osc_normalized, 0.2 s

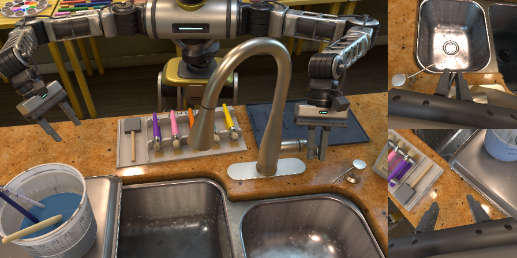R 466 -313 1028, 21 45 -87, 91 -42 0, 60. L 527 333 1028, 57 -2 -82, -5 -100 -1, 15. Base. Camera 1045 102 1626, -70 -8 -71, -8 100 -4

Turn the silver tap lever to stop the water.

[0.000, 0.000, 0.000, 0.000, 0.000, 0.000, -0.08, 0.000, 0.000, 0.000, -0.001, 0.004, 0.003, 1.00, 0.000, 0.000, 0.000]
